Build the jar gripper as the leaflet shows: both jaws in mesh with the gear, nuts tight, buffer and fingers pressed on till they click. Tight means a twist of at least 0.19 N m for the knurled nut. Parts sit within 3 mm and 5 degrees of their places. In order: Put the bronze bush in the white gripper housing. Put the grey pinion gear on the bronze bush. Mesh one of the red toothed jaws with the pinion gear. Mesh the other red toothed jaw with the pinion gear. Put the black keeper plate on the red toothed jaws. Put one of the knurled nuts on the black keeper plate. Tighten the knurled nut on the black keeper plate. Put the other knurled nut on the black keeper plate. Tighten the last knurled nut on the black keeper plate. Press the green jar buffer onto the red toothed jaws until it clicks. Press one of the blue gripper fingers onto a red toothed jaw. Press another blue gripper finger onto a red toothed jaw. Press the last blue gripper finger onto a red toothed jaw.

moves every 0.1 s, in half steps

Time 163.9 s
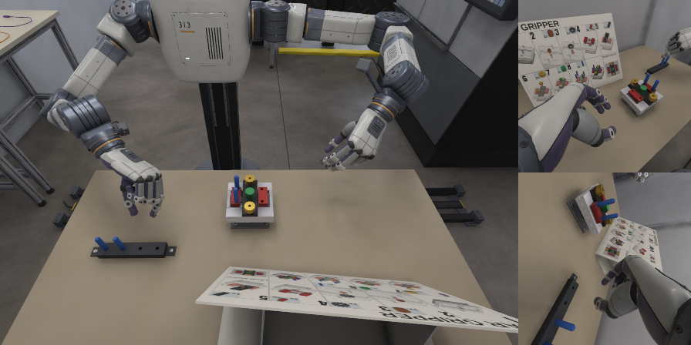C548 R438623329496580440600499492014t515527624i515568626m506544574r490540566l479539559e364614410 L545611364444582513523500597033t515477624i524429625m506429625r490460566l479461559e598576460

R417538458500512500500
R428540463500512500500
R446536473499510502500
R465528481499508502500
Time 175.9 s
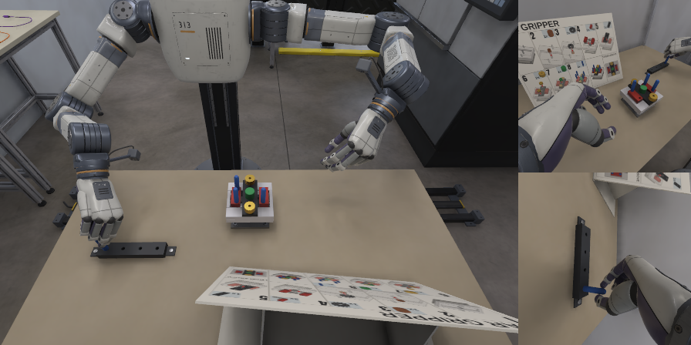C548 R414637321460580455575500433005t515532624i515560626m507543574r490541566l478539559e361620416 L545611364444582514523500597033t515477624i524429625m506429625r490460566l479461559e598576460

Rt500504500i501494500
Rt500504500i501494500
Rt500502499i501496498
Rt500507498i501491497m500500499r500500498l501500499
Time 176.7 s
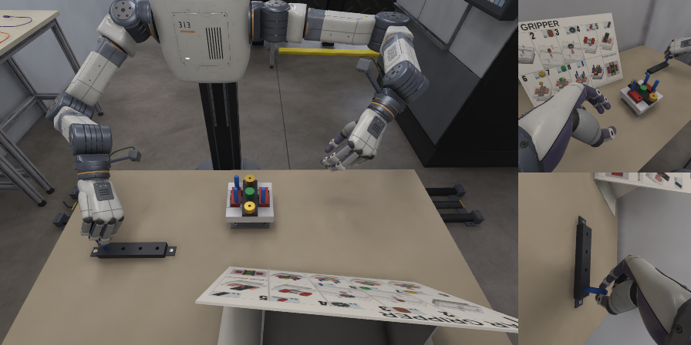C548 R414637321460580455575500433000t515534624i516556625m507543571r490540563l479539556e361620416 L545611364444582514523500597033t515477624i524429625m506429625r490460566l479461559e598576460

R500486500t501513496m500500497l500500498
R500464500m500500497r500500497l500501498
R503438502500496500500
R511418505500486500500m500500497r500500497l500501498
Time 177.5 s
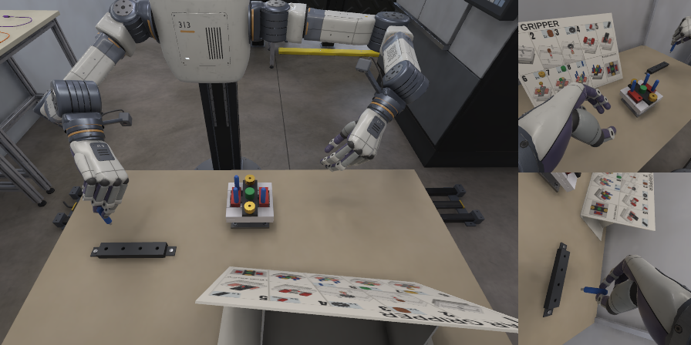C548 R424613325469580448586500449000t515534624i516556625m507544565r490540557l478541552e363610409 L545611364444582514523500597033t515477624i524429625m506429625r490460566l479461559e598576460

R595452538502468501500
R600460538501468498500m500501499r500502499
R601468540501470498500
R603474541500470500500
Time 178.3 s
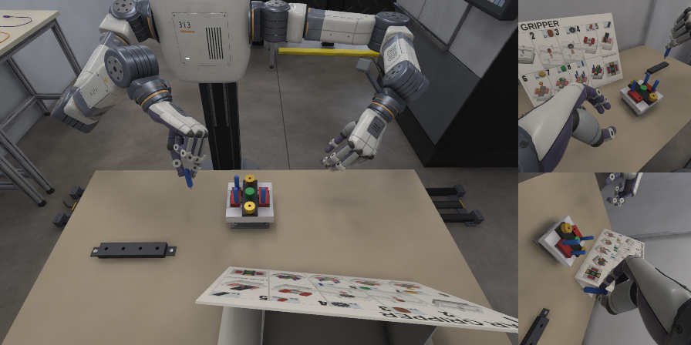C548 R469601342496580440600500493001t515534624i516556625m507545563r490543556l478542551e383605398 L545611364444582514523500597033t515477624i524429625m506429625r490460566l479461559e598576460

R606500540500468500500
R607506541500468500500
R604512539500468500500
R604522539501468498500
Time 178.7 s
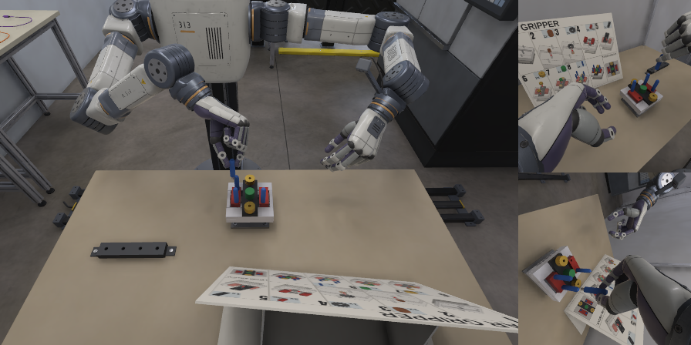C548 R491603350509580441599501516001t515534624i516556625m507545563r490543556l478542551e396604395 L545611364444582514523500597033t515477624i524429625m506429625r490460566l479461559e598576460

R592538536501466498500
R575558529500466500500
R548564518498474499500
R520558509499486497500
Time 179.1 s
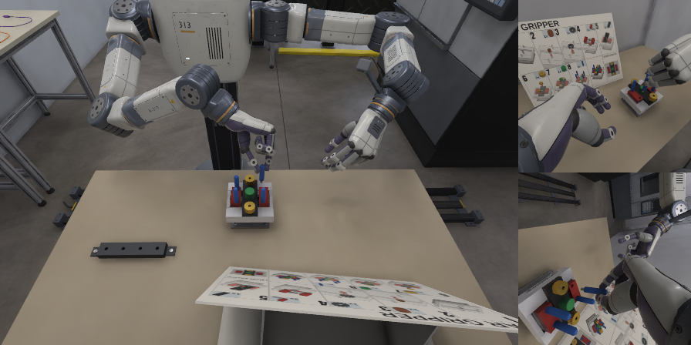C548 R505612356520580444594501534001t515534624i516556625m507545563r490543556l478542551e405608397 L545611364444582514523500597033t515477624i524429625m506429625r490460566l479461559e598576460

R503540502
hold
R500504500
hold
hold
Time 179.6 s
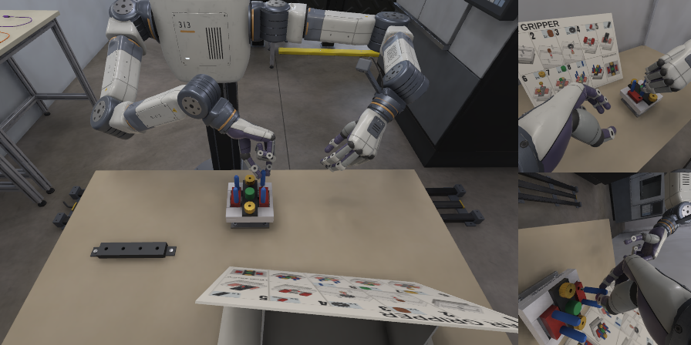C548 R506618356522580444593500536001t515534624i516556625m507545563r490543556l478542551e405611398 L545611364444582514523500597033t515477624i524429625m506429625r490460566l479461559e598576460

R498506499
R497512501501500498500
R497516501
R500514500
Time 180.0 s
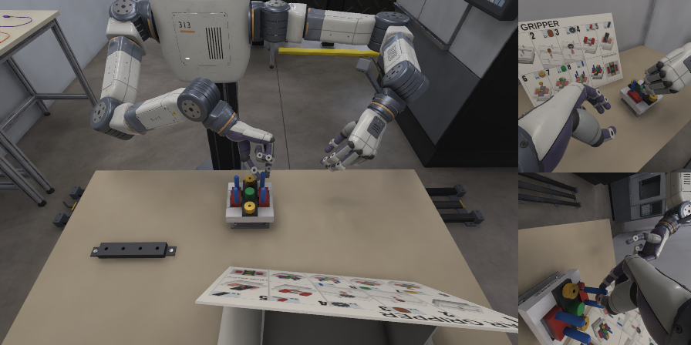C548 R505620356522580444593499536001t515534624i516556625m507545563r490543556l478542551e404613399 L545611364444582514523500597033t515477624i524429625m506429625r490460566l479461559e598576460

hold
hold
R500500500t503513496
hold
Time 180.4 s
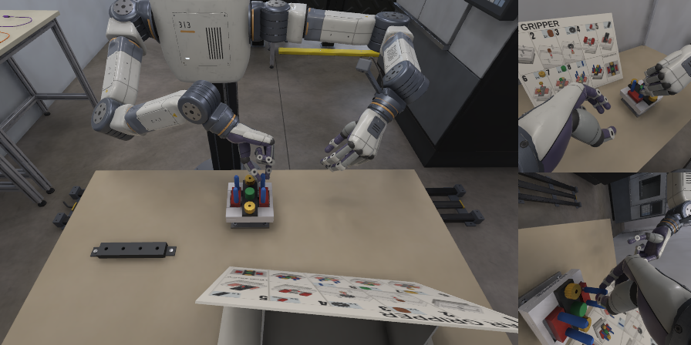C548 R505621356522580444593499536001t515534624i516556625m507545563r490543556l478542551e404613399 L545611364444582514523500597033t515477624i524429625m506429625r490460566l479461559e598576460

hold
R500504500t503521492i504479491m500500501r500500501l500500501
R500510500t505532485i507469483
R500514500t505534484i507468482
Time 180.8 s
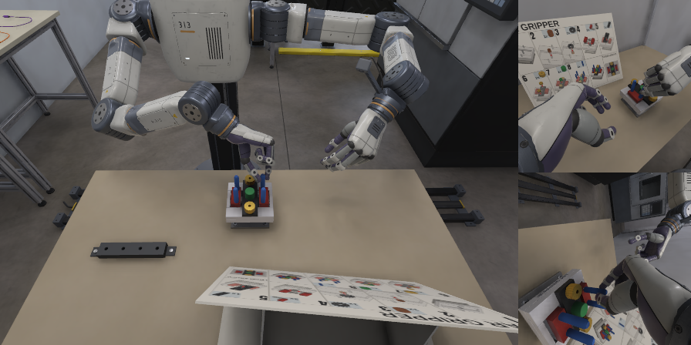C548 R505621356522580444593499536000t516535624i516555625m507545563r490543557l478542551e404614399 L545611364444582514523500597033t515477624i524429625m506429625r490460566l479461559e598576460

R498512499i507468482r500500499
R497514501m500500499l500500499
R498518499
R498522499
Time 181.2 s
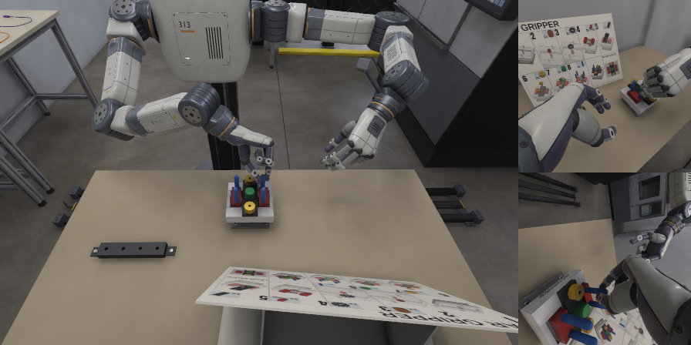C548 R505622356523579444593498536000t514536624i516556625m507545563r490543556l478542551e404615400 L545611364444582513523500597033t515477624i524429625m506429625r490460566l479461559e598576460

R499524497502500501500
hold
hold
R499514497
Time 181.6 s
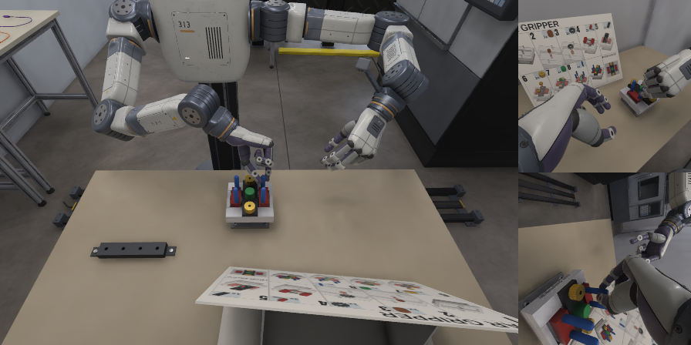C548 R505623356524579444593498536000t514536624i516556625m507545563r490543556l478542551e403615400 L545611364444582513523500597033t515477624i524429625m506429625r490460566l479461559e598576460

R499508497
R499502497
R498498499
R498494499
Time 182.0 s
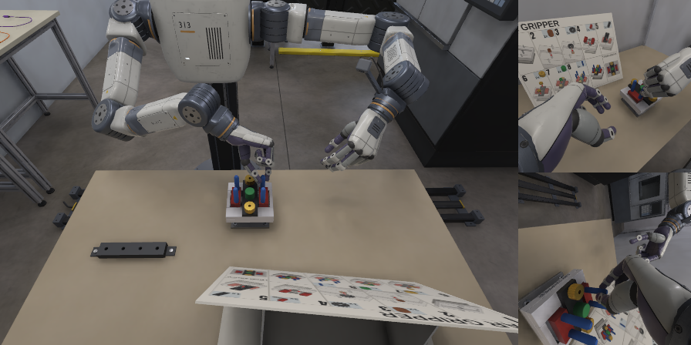C548 R505622356523580444593499536000t515535624i516556625m507545563r490543556l478542551e404614400 L545611364444582514523500597033t515477624i524429625m506429625r490460566l479461559e598576460

R500492500
hold
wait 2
R501498503t503518494i503483493
R501500503t499500500i500501500
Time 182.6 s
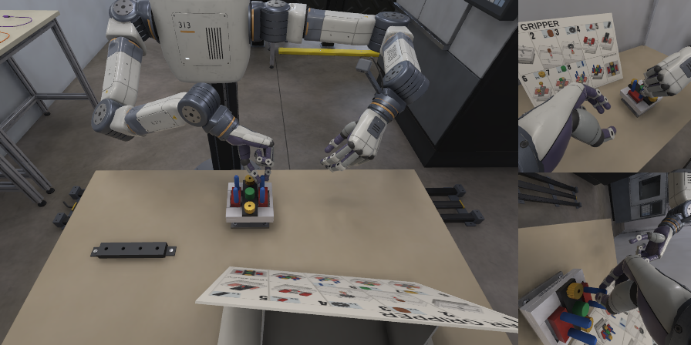C548 R505622356523580445593499536000t516535624i516555625m507545563r490543556l478542551e404614399 L545611364444582514523500597033t515477624i524429625m506429625r490460566l479461559e598576460

R499502502t500498500i500502500
Rt500496500i499504500
Rt500494500i499507500m500500502r500499502l500499501
Ri499508500m500497504r500498506l501497503
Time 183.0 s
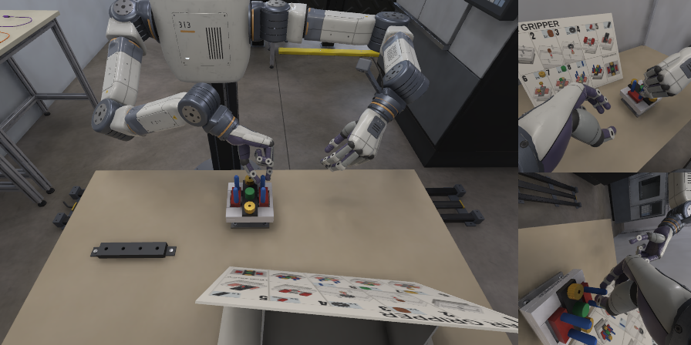C548 R505622356523580444593499536007t515531624i516560625m507545563r490542556l478541551e404614400 L545611364444582514523500597033t515477624i524429625m506429625r490460566l479461559e598576460

R500500500t500498500i500505500m500499507r500499505l500499504
Rm499500504r500499503l501499503
Rt500501500m499500503r500500502l501500506
R500490500t500489500i500511500m500500502r500500502
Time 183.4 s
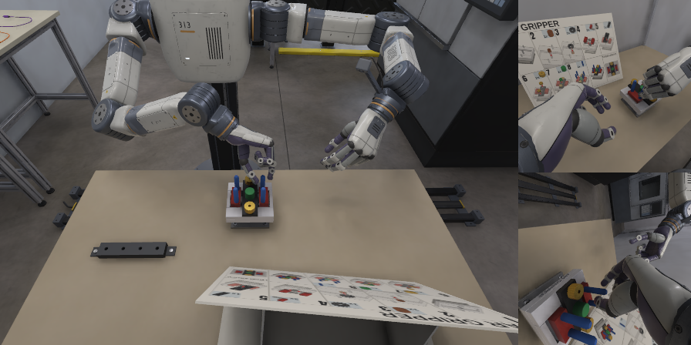C548 R505622356523580444593499536011t515528624i516565626m506543569r490541561l478540555e404614400 L545611364444582514523500597033t515477624i524429625m506429625r490460566l479461559e598576460

R500472500t500482500i500518500m500500502r500500502
R500448500m500500502r500500502
R500430500m500500504r500500502
R500420500r500500502
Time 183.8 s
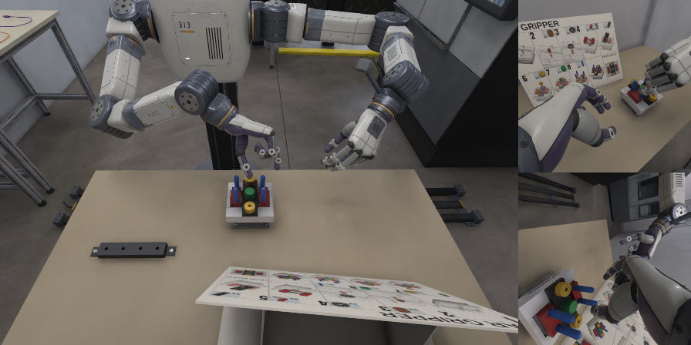C548 R505613356523580444593499536036t515512624i516582626m506543572r490541564l479539559e405609397 L545611364444582514523500597033t515477624i524429625m506429625r490460566l479461559e598576460

R500420500r500500502
R500432500
R500450500
R501470498
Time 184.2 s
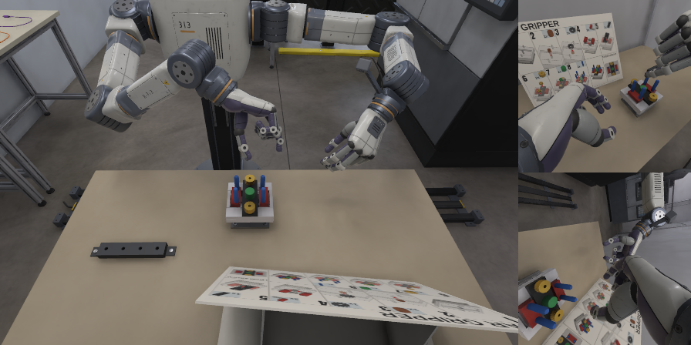C548 R505599356523580444593499536038t515510624i516583626m506543574r490541566l479539559e407601394 L545611364444582514523500597033t515477624i524429625m506429625r490460566l479461559e598576460

R500486500
R500496500
hold
hold
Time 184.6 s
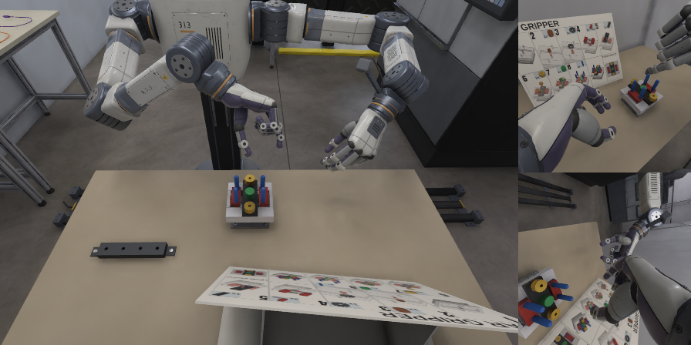C548 R505597356523580444593499536038t515510624i516583626m506543574r490541566l479539559e408600394 L545611364444582514523500597033t515477624i524429625m506429625r490460566l479461559e598576460

hold
hold
hold
hold
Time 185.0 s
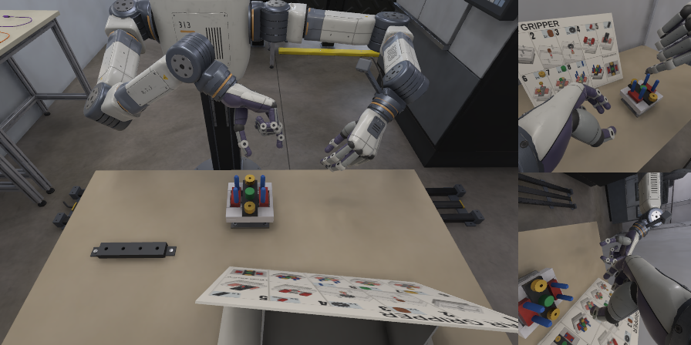C548 R505597356523580444593499536038t515510624i516583626m506543574r490541566l479539559e408600394 L545611364444582514523500597033t515477624i524429625m506429625r490460566l479461559e598576460

hold
hold
hold
hold
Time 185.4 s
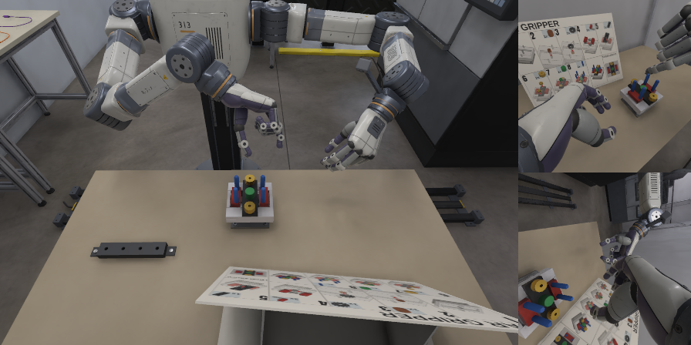C548 R505597356523580444593499536038t515510624i516583626m506543574r490541566l479539559e408600394 L545611364444582514523500597033t515477624i524429625m506429625r490460566l479461559e598576460

done
